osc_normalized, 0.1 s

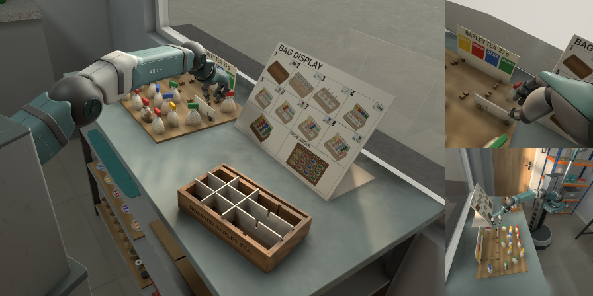R 44 -823 96, 27 -18 -94, -42 -90 5, 18, tips 15 31 124, 21 63 125, 4 64 125. Base. Camera -516 89 642, 40 -72 -57, -85 -52 5

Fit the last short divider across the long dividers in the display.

[0.000, 0.000, -0.038, 0.000, 0.000, 0.000, 0.62, 0.000, 0.000, 0.000, 0.000, 0.000, 0.000, 0.000, 0.000, 0.000, 0.000, 0.000, 0.000]
